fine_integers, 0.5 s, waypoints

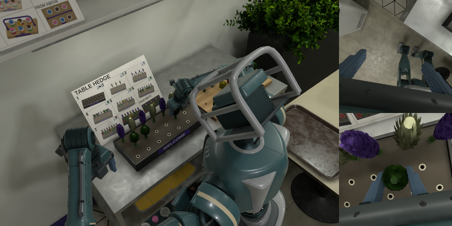R 452 -265 955, 33 -11 -94, -30 -95 0, 42. L 361 297 1184, 1 0 -100, 0 -100 0, 110. Base. Camera -81 519 1897, 41 -57 -71, -84 -53 -6
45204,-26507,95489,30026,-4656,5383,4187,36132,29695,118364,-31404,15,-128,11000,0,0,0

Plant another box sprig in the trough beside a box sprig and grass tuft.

45161,-26372,95971,30024,-4503,5282,5687,36078,29724,118310,-31409,15,-136,11000,-3,-12,-1
